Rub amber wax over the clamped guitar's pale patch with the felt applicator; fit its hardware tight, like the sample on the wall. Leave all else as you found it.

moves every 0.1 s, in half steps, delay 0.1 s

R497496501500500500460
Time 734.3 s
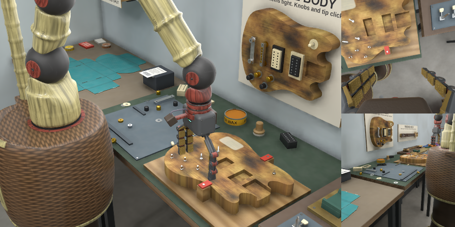C529 R516676494500600500544500410132e454529528

R501498507500500500460
R506500517501500498460
R517504539502500497500
R530508560503500495460
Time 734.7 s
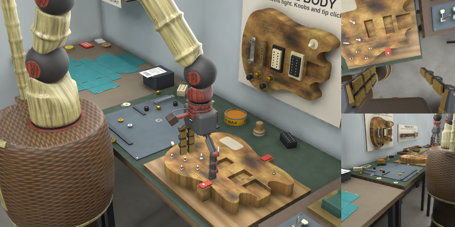C529 R517677496501600500544500410123e455529528

R541512582503498495460
R550514599504498493460
R555516606505498491460
R557516607505498491460
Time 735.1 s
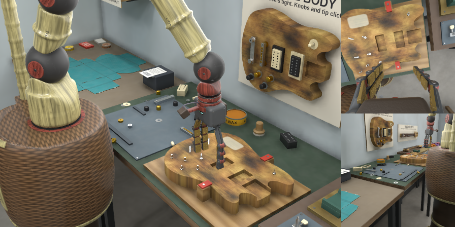C529 R528680515505600502545500411088e460531535

R555518606505498491460
R556518609505500491468
R556518609505500491500
R556516609508498491500
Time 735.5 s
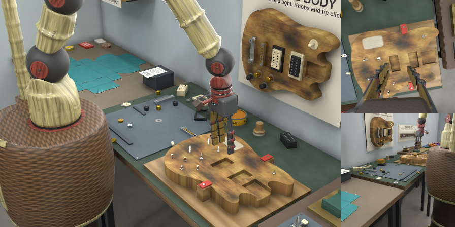C529 R539685535509599504545500411055e467534544

R557516607508498491500
R557516607505498491500
R559516608505498491500
R558516610506498490500
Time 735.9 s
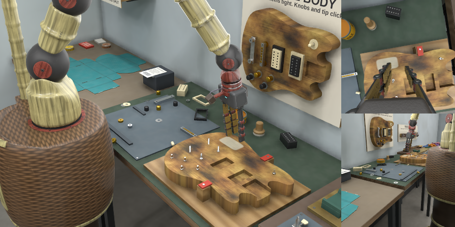C529 R554690561515599508546500411042e475540555

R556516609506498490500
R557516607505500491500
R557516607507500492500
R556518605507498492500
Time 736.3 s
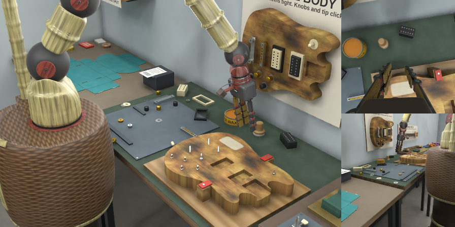C529 R567694585521597510547500412042e482547566

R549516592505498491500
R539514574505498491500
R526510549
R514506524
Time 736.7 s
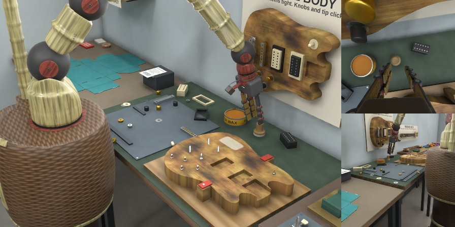C529 R577698603525596513548500412042e488555576

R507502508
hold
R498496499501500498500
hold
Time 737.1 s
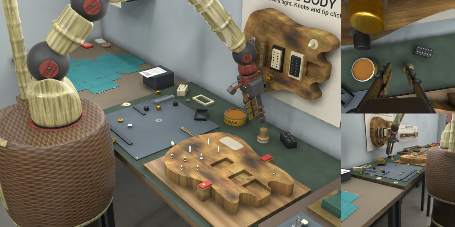C529 R578699605525596514548500412042e489557578

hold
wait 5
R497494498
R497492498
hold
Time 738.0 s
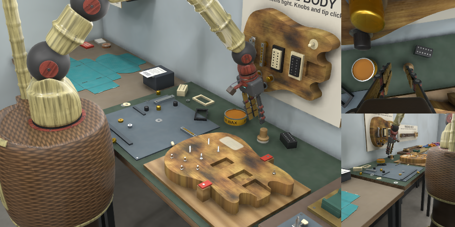C529 R578699605526596514548500412042e489557577

hold
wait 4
R497496496
R498494492
R503496479
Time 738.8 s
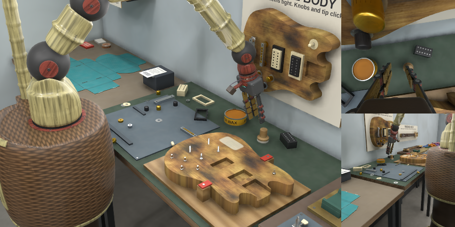C529 R578699605526596514548500412042e489557577

R506500464
R508506457
R507508458
R505508471
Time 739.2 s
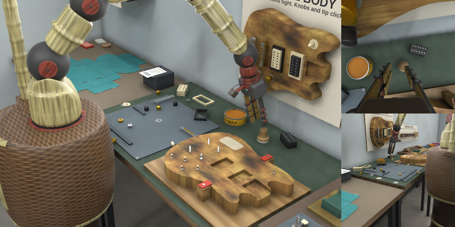C529 R580699599526596514548500412042e490557574

R502506485
hold
hold
hold
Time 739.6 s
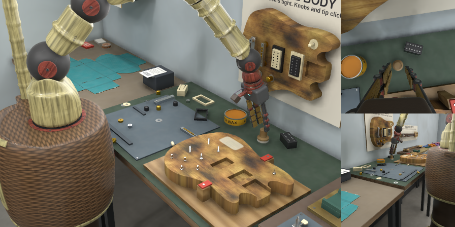C529 R581701594526596514548500412042e491559572

hold
hold
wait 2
R497502501
R499506502
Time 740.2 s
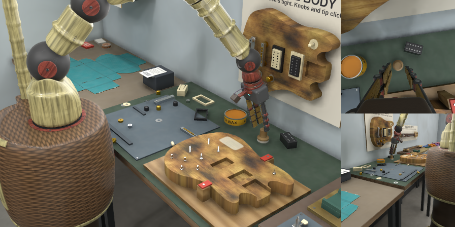C529 R581701594526596514548500412042e491558572

R503516504
R505522503
R505528503
R505524503
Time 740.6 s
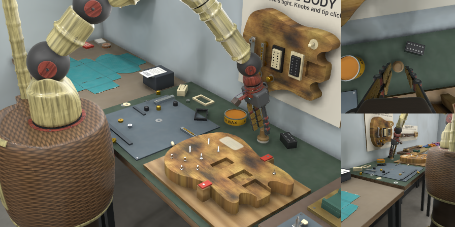C529 R582706595526596514548500412042e493562572

R501518503
R501508503
hold
hold
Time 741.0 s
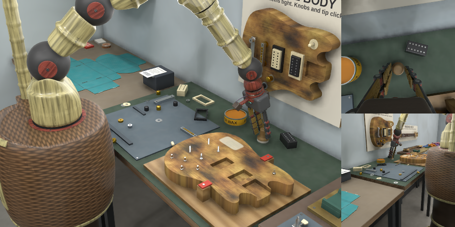C529 R583710596526596514548500412042e495565573

R498496499500500500460
R498498499500500500460
R498498499500500500460
hold
R497496501501500498463
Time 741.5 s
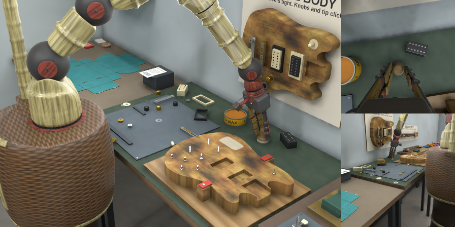C529 R583710596526596514548500412033e495565573

hold
R496496500500500500500
hold
hold
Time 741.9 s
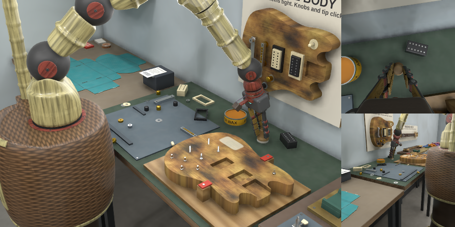C529 R583710596526596514548500412026e495565573

hold
R498494499
R497490498
R495484497
R494480499
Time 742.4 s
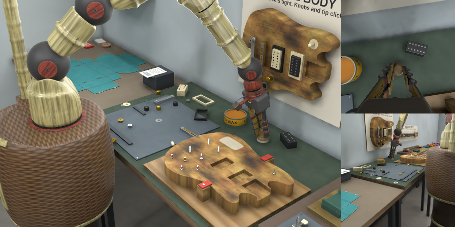C529 R582709595526596514548500412026e495565573

R489476508
R482472520
R470470541
R460466563
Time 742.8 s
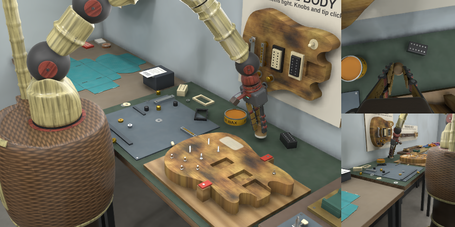C529 R581705597526595514548500412026e492561573

R449470584
R443472599
R441482602
R446486596
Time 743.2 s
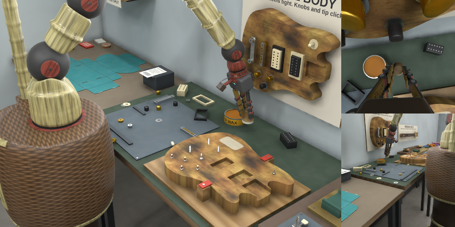C529 R569699617526595514548500412026e485555583

R454496578
R465500558
R479504534
R489502515
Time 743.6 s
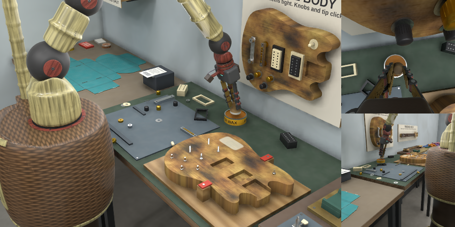C529 R561699633526596514548499412026e480554592

hold
hold
hold
hold
hold
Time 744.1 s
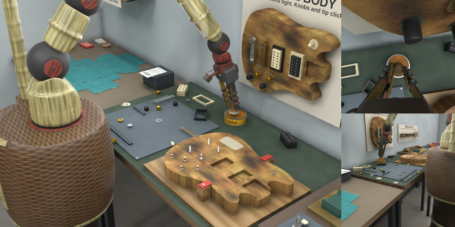C529 R560700634526596514548500412026e480554594

hold
hold
R500496496
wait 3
R498498499500508500500
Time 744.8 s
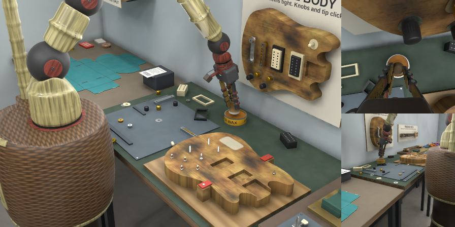C529 R560700634526596514548500412026e480554594

R500498500499514502500
R500500500499522502500
R501502498499530502500
R499504497499528502500
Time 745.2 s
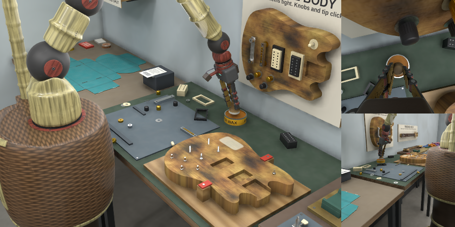C529 R560700635526596512542500409026e480555595

R498506499499520502500
R498510499499512502500
R499512497
R499508502
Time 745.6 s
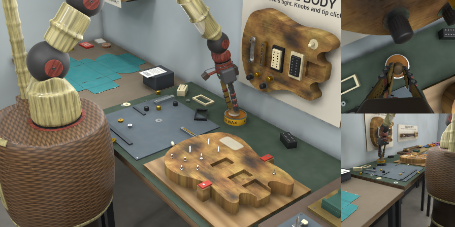C529 R560702635526596506524500403026e480557597

R496504503
R490504501
R486504497
R491504488
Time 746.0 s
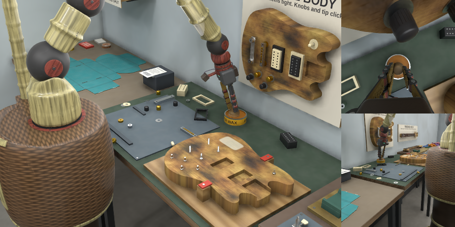C529 R560703635527596506523499403026e480558598

R497502480
R507502483
R514504492
R512504502
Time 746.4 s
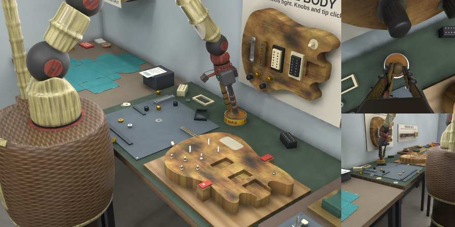C529 R560703634527596506524500403026e481557597

R505504512500500500500
R495504513
R483504509
R479502497
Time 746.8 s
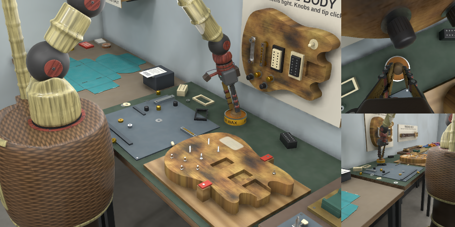C529 R562703635527596506523499403026e481558598

R480502487
R486502483
R493502484
R497502489
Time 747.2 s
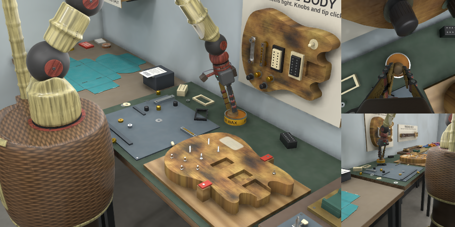C529 R559703635527596506523500403026e480557598

hold
hold
R497500494
R496496495
R494486494
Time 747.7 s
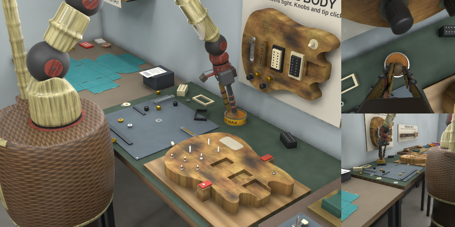C529 R559703634527596506524500403026e480557597

R491476491
R488468477
R483468456
R481468427
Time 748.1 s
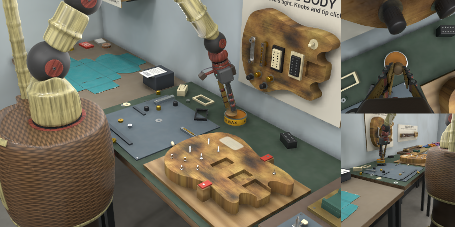C529 R557700632527596506523500403026e478553595

R477470402
R474472382
R472476374
R472482374
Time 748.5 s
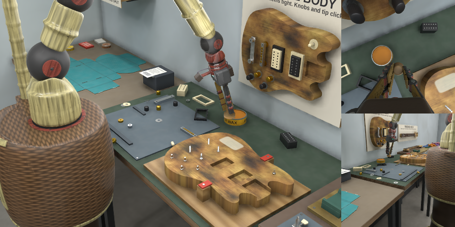C529 R552694613527596507524500403026e473544584

R473488380
R477496398
R482504421
R488506452
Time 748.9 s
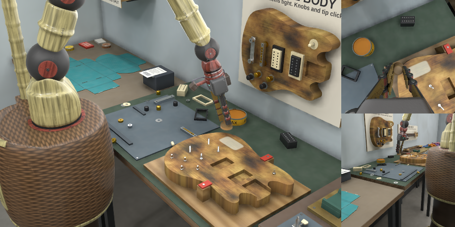C529 R547692590527596507524500403026e470538570

R494506478
hold
R498498499
hold
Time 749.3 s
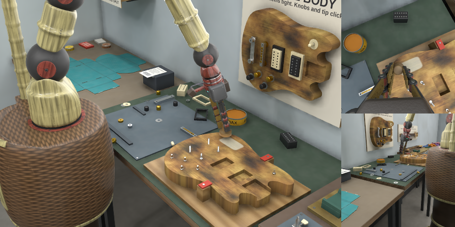C529 R545693581526596506523500403026e470539567

hold
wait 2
R497498501
hold
R497498501
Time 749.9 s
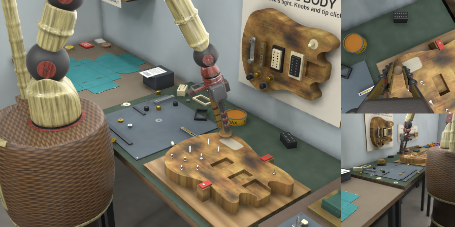C529 R545693581526596506523500403026e470539567

hold
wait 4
R498500499
R497504501
R497510501
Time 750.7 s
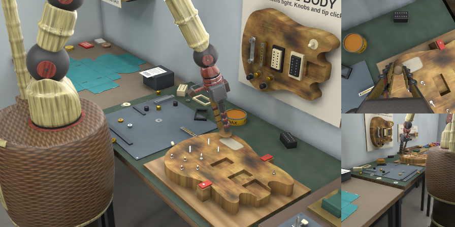C529 R545694581526596506523500403026e470539567

R496514503
R496516503
R496516503502500501500
R500512496
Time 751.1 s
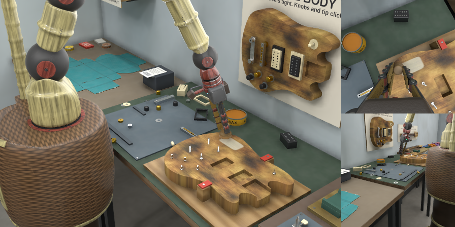C529 R545696581527596506523499403026e472540568

R510510483
R523506467
R531506453
R533506445
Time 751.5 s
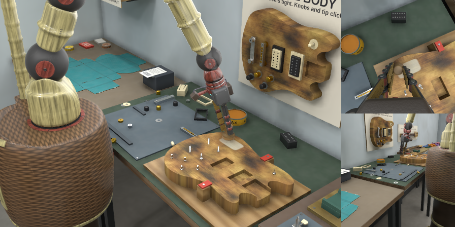C529 R547696579527596506524500403026e473541566

R532506442
R529506445
R526504446
R508504452
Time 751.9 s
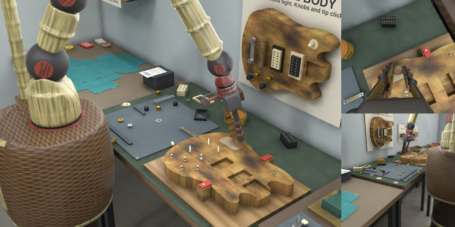C529 R556695566527596507524500403026e476543560

R480504461
R459504484
R452504517
R452504540
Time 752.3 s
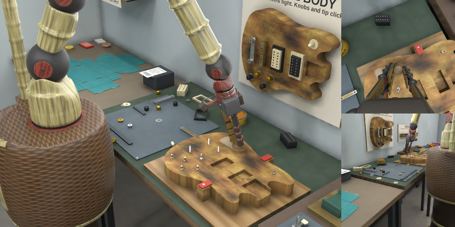C529 R553696561527596507523500403026e475543556

R456504551
R459504553
R457504552
R465504551
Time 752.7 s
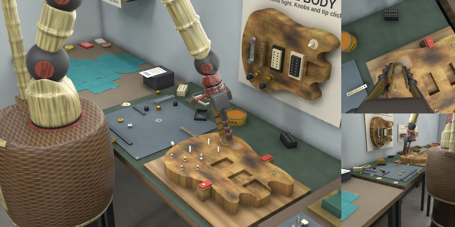C529 R546696570527596506523499403026e471540561

R480504548
R501504535
R522504517
R536504493
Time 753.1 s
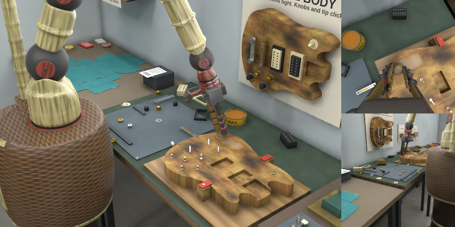C529 R543696580527596506523500403026e470539566

R539504467
R535504451
R533506445
R531506444
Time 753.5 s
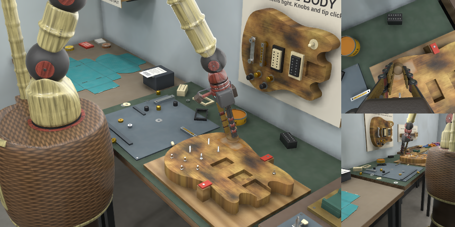C529 R551695573526596507524500403026e474542563

R531504444
R518504448
R491506454
R468506475
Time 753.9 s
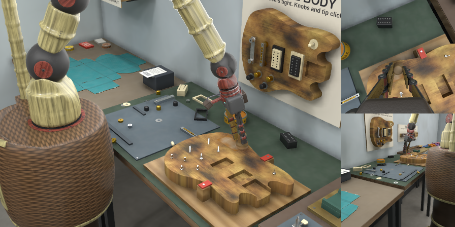C529 R557695562527596507524500403026e477544557

R454504504
R453504531
R456504546
R457504552
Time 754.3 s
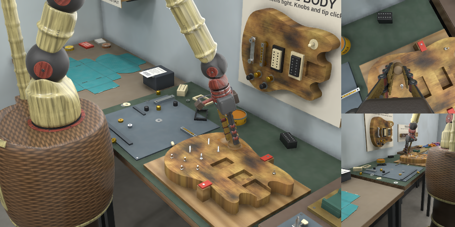C529 R549696564527596506523499403026e473542558

R457504552
R460504551
R467504550
R487504543
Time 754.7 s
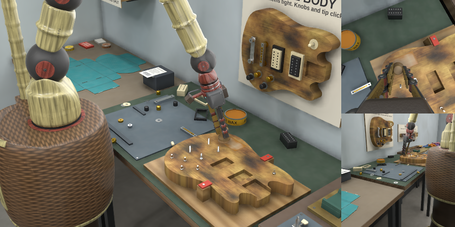C529 R542696575527596506523499403026e470539563

R516504529
R536504506
R538504478
R532504459
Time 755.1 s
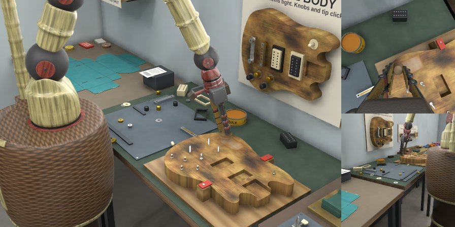C529 R546696579526596506524500403026e472540567

R524506456
R515506469
R504506484
hold
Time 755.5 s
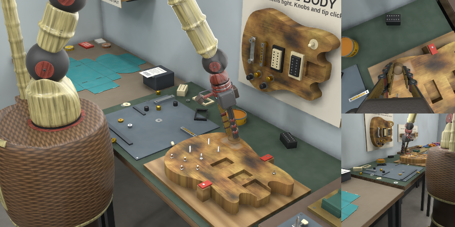C529 R551695573527596507524500403026e474542563

hold
R497498498
R495498497
R493492496
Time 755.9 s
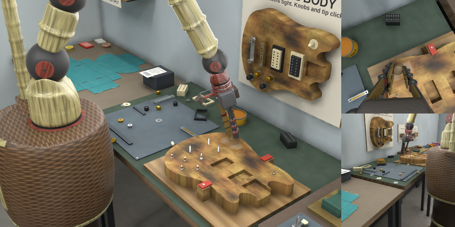C529 R552696572526596506524500403026e474542562

R493486496
R507474499
R523470504
R541468509
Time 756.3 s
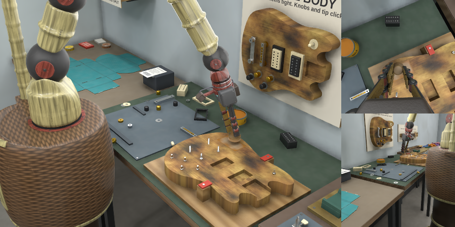C529 R552693572526596507523500403026e473541562

R549472514
R544478511
R530484508
R514490503
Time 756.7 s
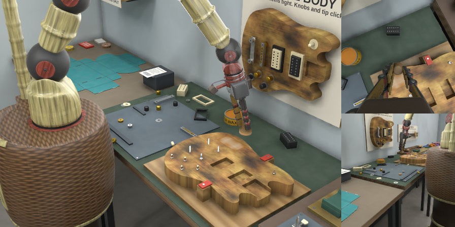C529 R562688574526596506523500403026e475541563

hold
hold
R497496501
hold
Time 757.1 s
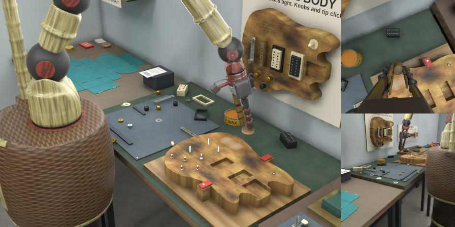C529 R564687575526596507523500403026e476542563

R496496503
R496496503
hold
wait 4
R502500508
